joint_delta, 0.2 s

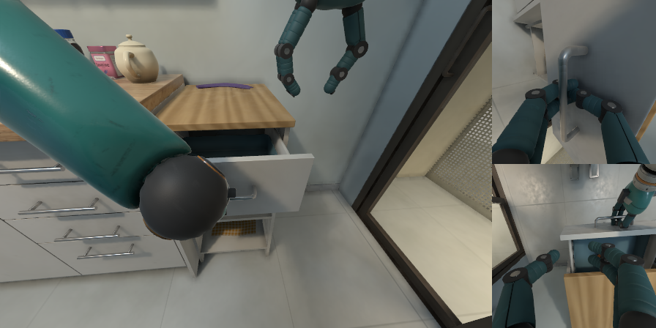R joints 98 55 -74 101 97 -89 -22, 468 -129 303, 0 0 -100, 1 100 0, 43, tips 0 -31 145, 12 29 147, -12 29 147. L joints 93 25 -117 108 -157 76 132, 463 38 75, 70 0 -72, 72 0 70, 0, tips 0 -2 141, 12 -2 144, -12 -2 144. Torso joints 468. Base. Camera 194 -7 353, 80 -6 -59, -7 -100 0

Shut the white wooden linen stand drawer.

R499501499500502499498499t500500500i500500500m500500500 L511508509421523420453500t500482487i500518490m500518490 B500500500
